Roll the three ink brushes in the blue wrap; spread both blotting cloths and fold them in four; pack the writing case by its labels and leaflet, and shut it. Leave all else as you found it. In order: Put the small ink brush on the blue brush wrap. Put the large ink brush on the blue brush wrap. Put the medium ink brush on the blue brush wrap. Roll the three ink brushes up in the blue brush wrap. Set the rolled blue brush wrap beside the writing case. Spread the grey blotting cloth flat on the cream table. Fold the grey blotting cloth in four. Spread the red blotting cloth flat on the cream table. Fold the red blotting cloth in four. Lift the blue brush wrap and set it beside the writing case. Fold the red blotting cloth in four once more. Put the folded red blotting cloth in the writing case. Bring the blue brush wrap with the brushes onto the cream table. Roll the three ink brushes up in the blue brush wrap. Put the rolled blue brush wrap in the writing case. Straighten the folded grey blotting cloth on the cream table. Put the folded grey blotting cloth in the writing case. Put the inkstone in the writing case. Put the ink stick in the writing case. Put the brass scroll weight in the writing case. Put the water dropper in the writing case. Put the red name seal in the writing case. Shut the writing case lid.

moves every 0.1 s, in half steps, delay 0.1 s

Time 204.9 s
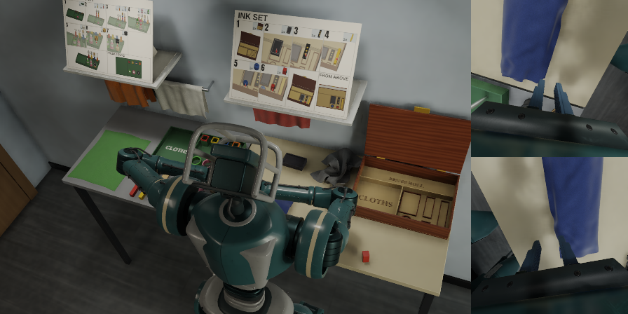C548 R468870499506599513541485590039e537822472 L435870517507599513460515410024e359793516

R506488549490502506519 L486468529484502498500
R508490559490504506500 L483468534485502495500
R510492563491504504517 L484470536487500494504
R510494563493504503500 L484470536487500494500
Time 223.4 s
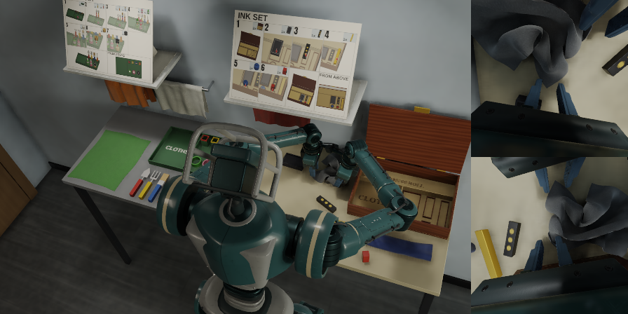C548 R541870527475596511541500591025e574811448 L522874545502600499459500409030e454801517

R494528502 L503520501501500502500
R493526505e493506505 L503520501
R493522505e495504504 L503518501503500501500
R495516504e496504501 L503512501
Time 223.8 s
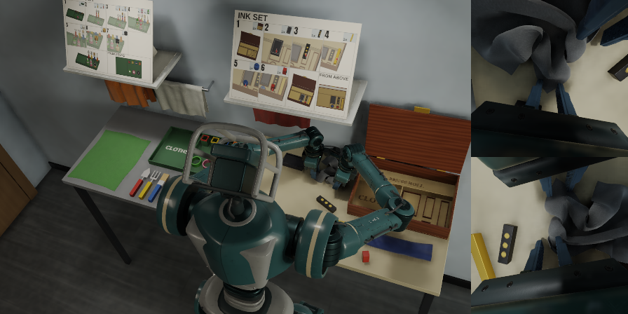C548 R540875527475596511541500591025e573813449 L523878545501600499459500409027e457803514

R498510501e498504501 L500506500501500502500
L500504500
hold
hold
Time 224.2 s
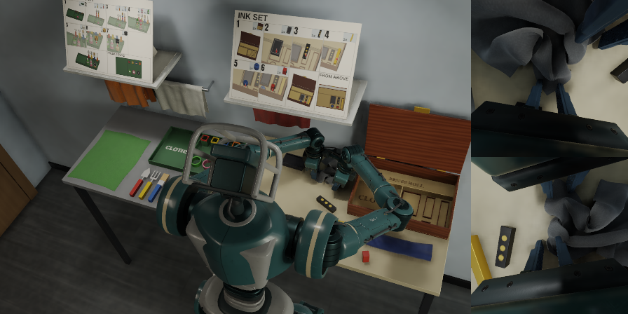C548 R540876527475596511541500591025e572813449 L523879545500600500459500409027e458803513

hold
R501500502501500502494 L498504501500500500493
hold
hold
hold
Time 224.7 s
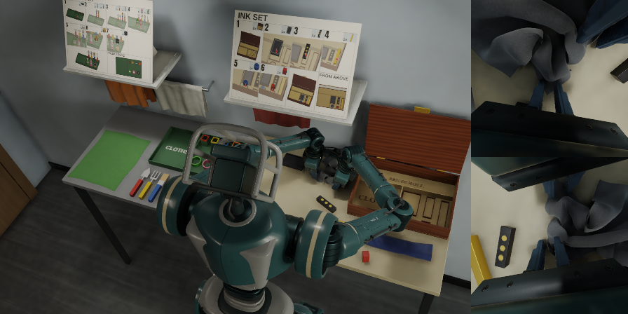C548 R540876528475596512541500591019e572813449 L523879545500600500459500409020e458803513

R500502500499500498494 L498504501500500500493
hold
R501500502500500500500
hold
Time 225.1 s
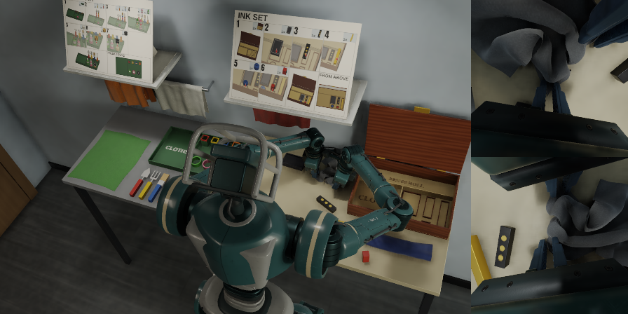C548 R540876528475596511541500591013e572813449 L523879545500600500459500409014e458804513

hold
hold
R500500500500500500487 L498504501500500500493
L498504501500500500493
L498504501500500500495
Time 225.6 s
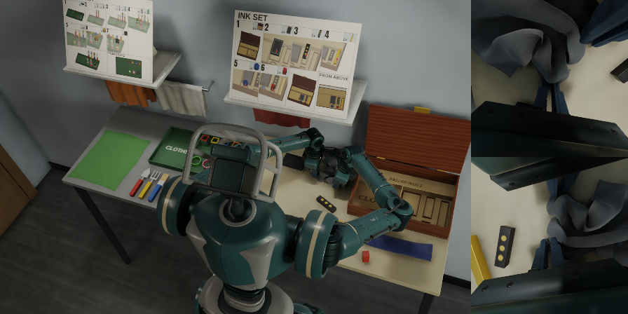C548 R540876528475596512541500591002e572813449 L523879546500600500458500409004e458804514

hold
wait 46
R501502502 L498504501
hold
hold
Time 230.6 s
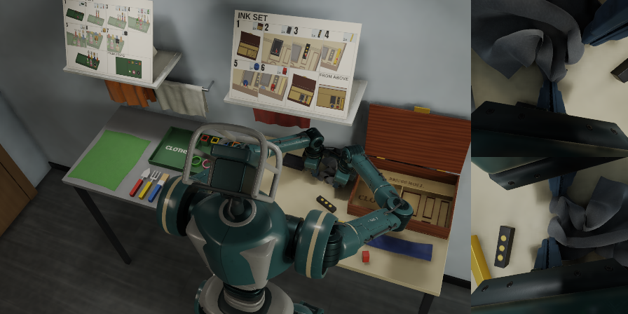C548 R540876528475596512541500591002e572813449 L523879546500600500458500409003e457804514

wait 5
R500490500503502497500 L496494500502498499500
R500480500507502495500 L491484499507498497500
R500470500509504494500 L489472500511500496500
R500466500510504492500 L490466497511500496500e460472535
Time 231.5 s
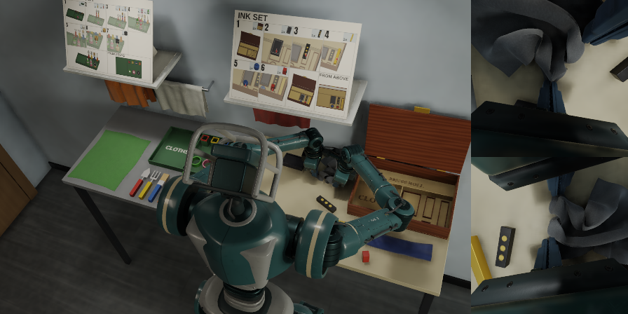C548 R540874528477596515542496591002e574812447 L522877545502600503459504409003e451802519

R502462499512504491500 L492462497513500495500e463466532
R502462499511504489500 L490460495514500492500
R500460500513504489500 L488458496514500492500
R500458500513504489500 L488458496515500494500
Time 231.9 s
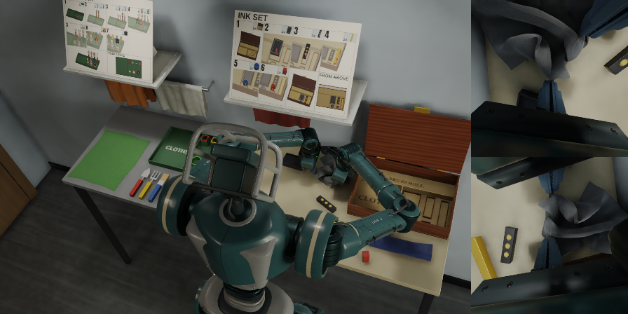C548 R540866528485596523544486589002e577809445 L520868545506599513459515410003e443795526

R500458500515504488500 L485456495517500493500
R499456498516504487500 L483454494518500491500
R497454497519504484500 L479450495522500489500
R496450495521506481500 L478448494524500491500
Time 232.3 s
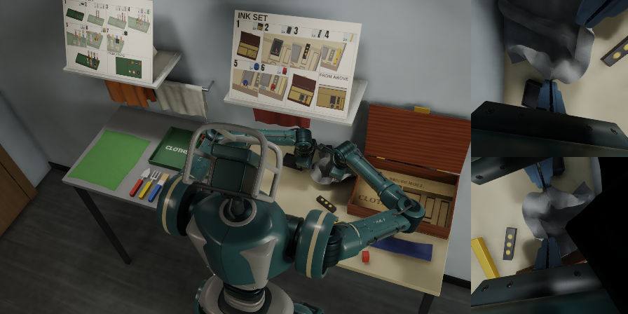C548 R540857528494594534545472585002e579806442 L516859544512596526461529413003e435789530

R494448496521506481500 L476448492524500491500
R493448494521504481500 L471446492523500489500e465460514
R493448494521504481500 L469444493525500488500e461460511
R493448492521504481500 L471444492524500491500e464462508
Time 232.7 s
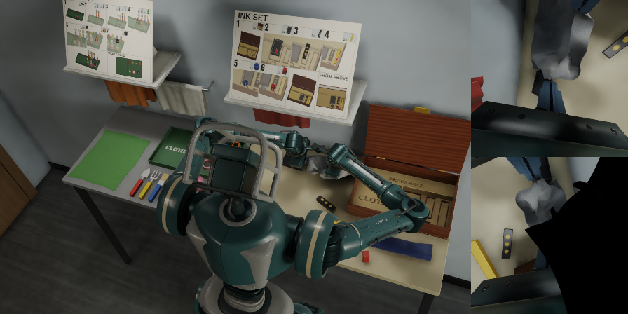C548 R539846527508587548542454578002e581803441 L511847542520588542464547419003e427781533

R491450493519502482500e503484503 L471448492522500491500e469470503
R491452493518502485500e502480506 L470448495520500492500e472470505
R489450494516502485500 L470448495519500493500
R487454490514502486500 L467452493517500493500
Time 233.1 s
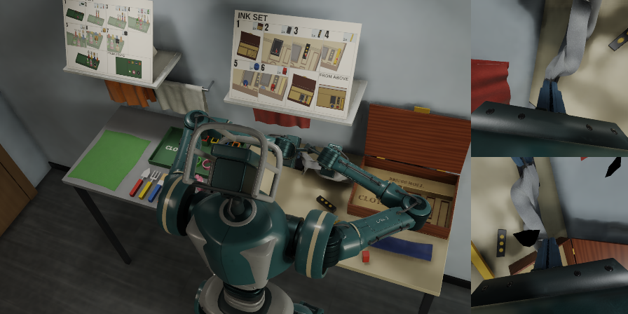C548 R537835525519579559538439570002e581800442 L505836541526579556467561428003e421774534

R484450491513500489500 L467448493515500494500
R481450490513500489500 L465446492514498492500
R479448489513502489500 L465446492514498492500
R478450487513502489500 L463448493515500494500
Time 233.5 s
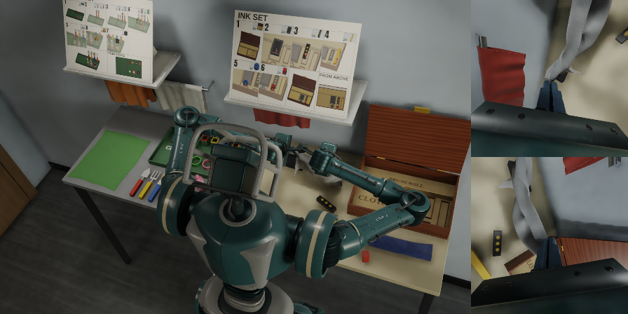C548 R533823523527570567532428562002e580797445 L497824539530570565472572436003e413769534

R479450489511500489500 L463450493513500495500
R479454489510500492500 L466452494513500495500e468472495
R479460491510500492500 L470458495511500496500e472472494
R484466491508500493500 L473464496509500496500
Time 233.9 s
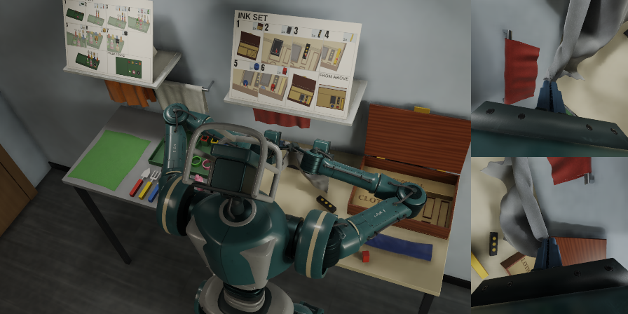C548 R529814521531563571527423557002e578794450 L491815538533563571474578443003e406764533

R486474492506500493500 L479472495506500498500
R490480495 L484478498506500498500
R495490498503500497500
hold
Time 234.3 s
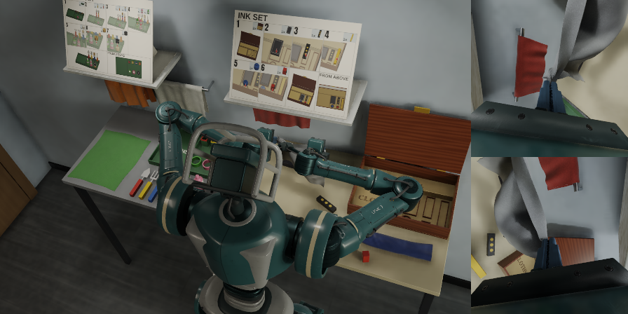C548 R526809519533559573524419554002e577792452 L486809537534559573476581446003e403762532

L500500500
R500500500
hold
hold
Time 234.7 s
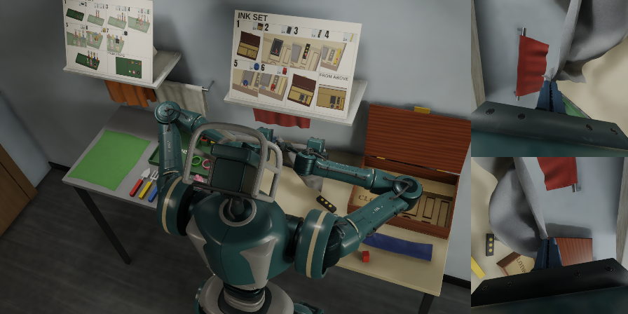C548 R526809519533559574524419554002e577792452 L486809537534559573476581446003e403762532

hold
hold
hold
hold
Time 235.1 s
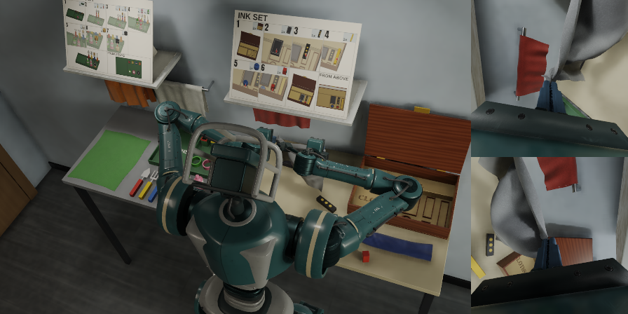C548 R526809519533559574524419554002e577792452 L486809537534559573476581446003e403762532

hold
hold
hold
hold
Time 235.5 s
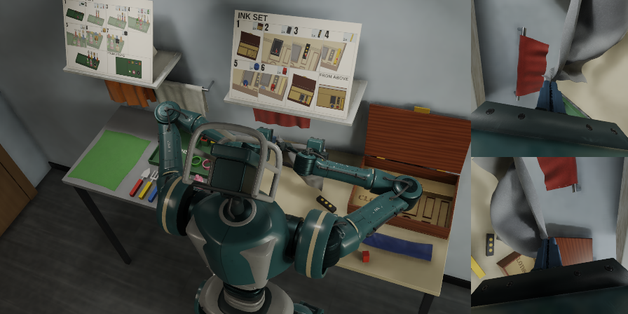C548 R526809519533559574524419554002e577792452 L486809537534559573476581446003e403762532

hold
hold
hold
hold
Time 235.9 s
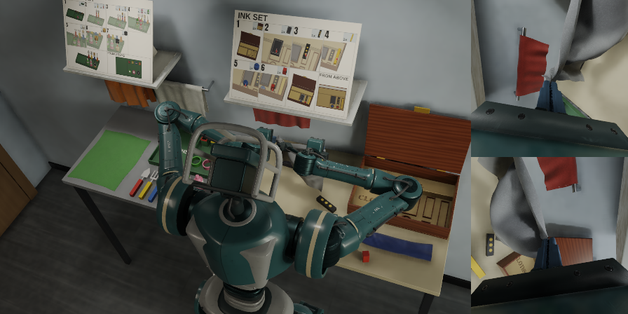C548 R526809519533559574524419554002e577792452 L486809537534559573476581446003e403762532

hold
hold
hold
hold
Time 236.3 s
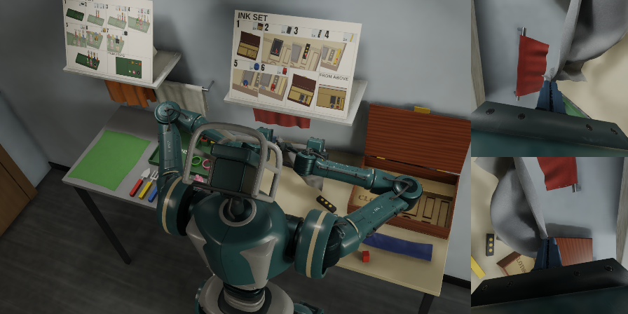C548 R526809519533559574524419554002e577792452 L486809537534559573476581446003e403762532

hold
hold
hold
hold
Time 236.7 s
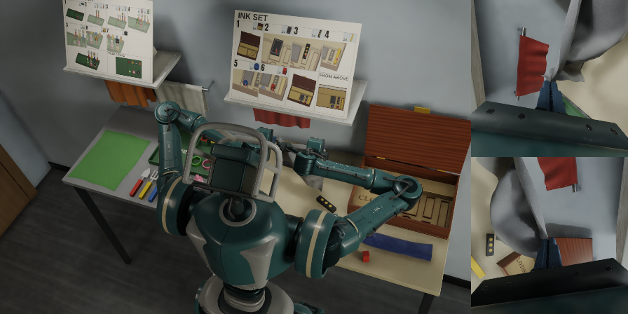C548 R526809519533559574524419554002e577792452 L486809537534559573476581446003e403762532

hold
hold
hold
hold
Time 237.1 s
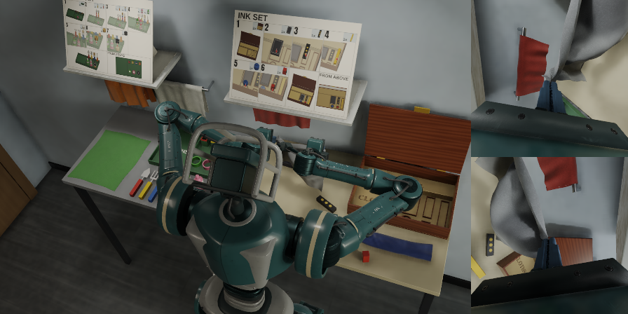C548 R526809519533559574524419554002e577792452 L486809537534559573476581446003e403762532

hold
hold
hold
hold
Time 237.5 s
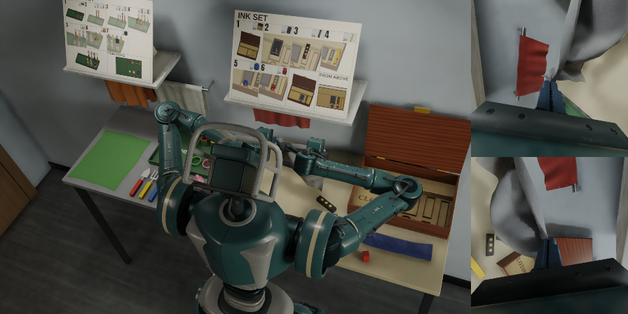C548 R526809519533559574524419554002e577792452 L486809537534559573476581446003e403762532

hold
hold
hold
hold
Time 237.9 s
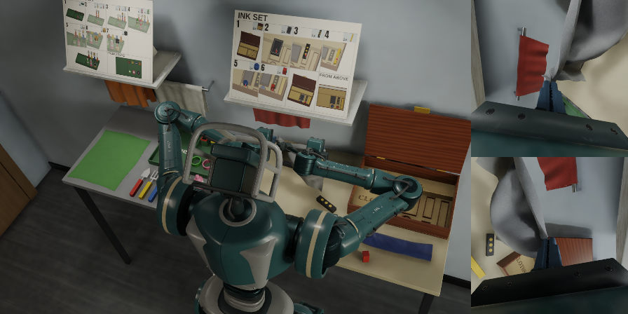C548 R526809519533559574524419554002e577792452 L486809537534559573476581446003e403762532

hold
R492504512 L492508514500498500500
R480508527498500501500 L482516526497498499500
R470512540 L473522541497496497500
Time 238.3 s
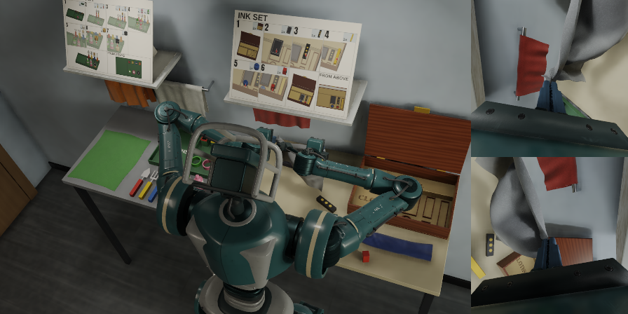C548 R525809521533559574524419554002e575792455 L485810539533559574476581446003e400763532

R466512545 L467524547
R463514549 L465528552499498496500
R462514551499500503500 L464530555496496495500
R460516552 L464532555496496495500
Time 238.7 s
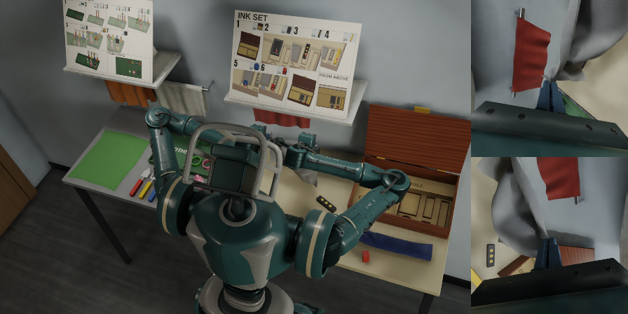C548 R518812530533560573524420554002e568794464 L479816549533560573479580444003e389769531

R462518551e461498537 L465532552496496495500
R466518545500500500500e465502531 L467534547496496495500
R472518539498500501500e467504526 L471534541496496495500
R479522528 L479534530496494495500
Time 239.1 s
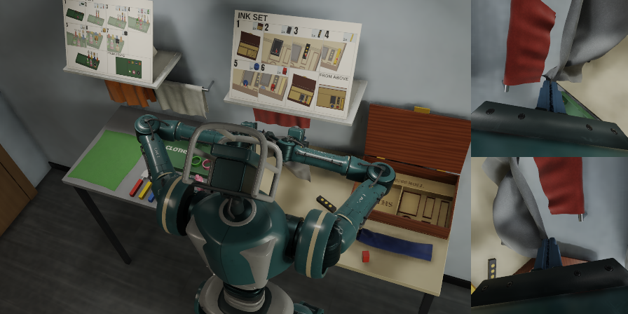C548 R511816540533561572525420555002e560794471 L471823559533561572484579441003e379774529

R486524518 L484534519496494495500
R491526504498500501500 L489534504495494493500
R490530491 L489534494493494494500e493510498
R489536478498500501500 L488536479491494495500
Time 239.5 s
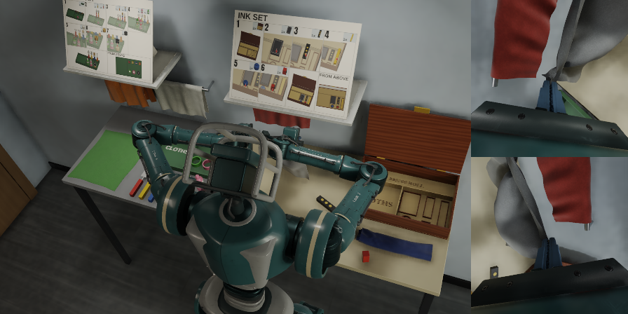C548 R508821543533562571525421556002e557797472 L468830562533562571489577437003e377777528

R486540469498500501500 L485536472492494497500
R482546460496500501500 L481540462490494495500
R478548455 L479540457490492495500
R476550449496500501500 L477540451490492495500
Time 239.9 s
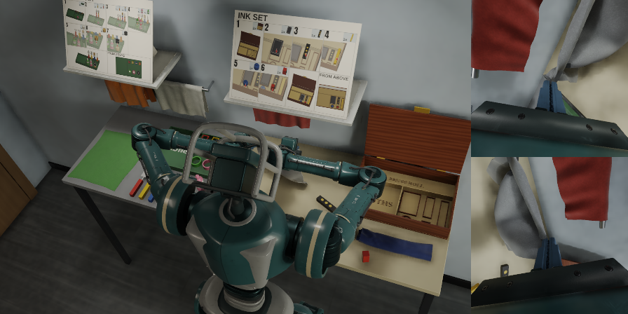C548 R504830536532563570526423558002e557802471 L465838556532566568495573432003e375781528

R474552446 L476540449488492496500
R474552446496500501500 L474540450488492496500
R475550447496500501500 L476538449488492496500
R478548450496500501500e490526495 L477538451486490497500e494514496
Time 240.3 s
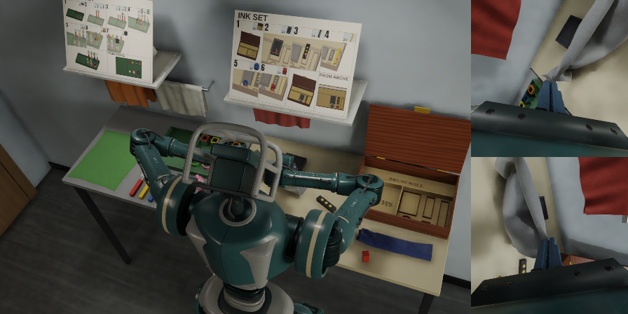C548 R499841525531565569527424559002e555810469 L460846545530570565501568426003e373786526

R480546454494500502500 L479536457486490497500e497514497
R481544458494500502500 L481536462486490497500e497514497
R482542460493500503500 L481536462484490498500
R483540462491500504500 L484536463482490498500
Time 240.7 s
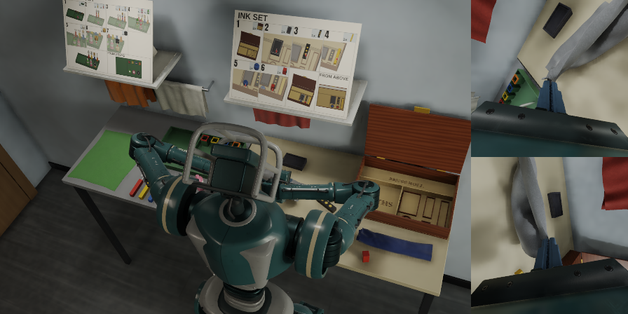C548 R495850516530568567528426562002e553815468 L455853537527576559508560420003e372789526

R484542463489500504500 L484536465480490499500
R484540463487500505500 L484536465478490500500
R484540463487500505500 L482536466479488502500
R484538463486500508500 L484534465479488502500
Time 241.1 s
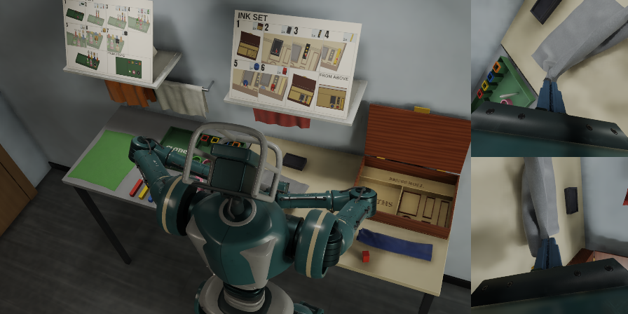C548 R491858508528574561530433568002e551821466 L452861529523584550514548413003e371792525

R484538465486500508500 L485532467479488502500
R485534467485500506500 L486530469477488502500
R485532467485500506500 L485530472480488504500
R486530469487500505500 L487528473483490505500
